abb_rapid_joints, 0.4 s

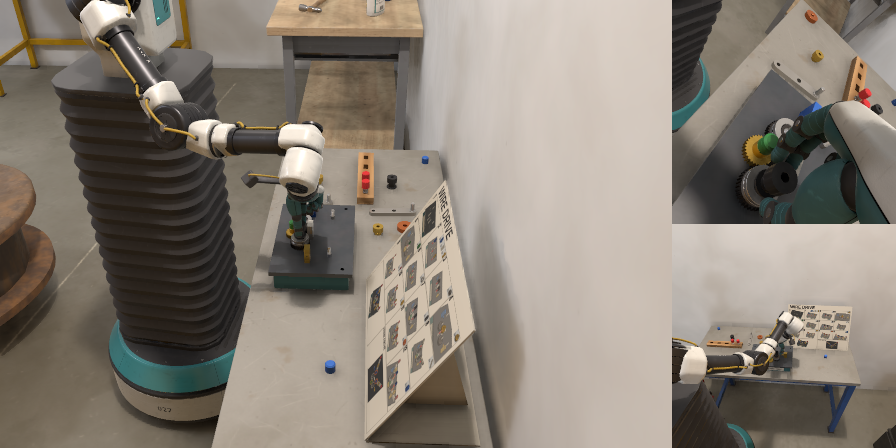R joints 39 25 59 56 -112 -103, 478 -350 912, 0 0 -100, -19 98 0, 31, tips 15 24 125, 23 69 125, 6 69 125, -10 40 66, -22 39 59. Torso joints 443. Base. Camera 761 -1449 1696, -15 81 -57, 98 18 0
MoveAbsJ [38.8,24.8,59.3,55.7,-112.0,-102.9], vmax, fine, tool0;
g_MoveTo 30.5;
Set_thumb [14.5,23.8,124.7];
Set_index [23.3,69.3,125.2];
Set_middle [6.4,69.4,125.4];
Set_ring [-9.9,40.2,65.8];
Set_little [-21.5,39.3,59.1];
Set_torso [443.2];
Set_base [0.0,0.0,0.0];

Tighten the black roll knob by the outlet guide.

MoveAbsJ [38.2,25.0,60.2,56.4,-111.3,-101.1], vmax, fine, tool0;
g_MoveTo 20.2;
Set_thumb [14.5,29.8,124.7];
Set_index [23.3,65.3,125.2];
Set_middle [6.4,64.4,125.4];
Set_ring [-9.9,40.3,65.9];
Set_little [-21.3,39.3,59.1];
